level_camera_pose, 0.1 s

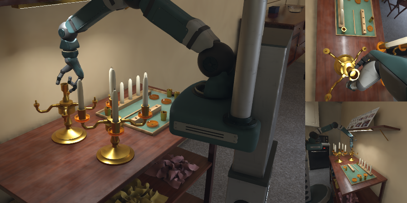R -361 498 1299, -59 80 -9, 79 60 12, 30, tips 15 16 125, 15 78 125, 7 44 74. Base. Camera 1503, 1 40 92, 100 -2 0
R410625575441580491579560512030t500500500i500500500m500500500 B500500500

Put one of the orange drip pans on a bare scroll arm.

R410623575438578491576563515030
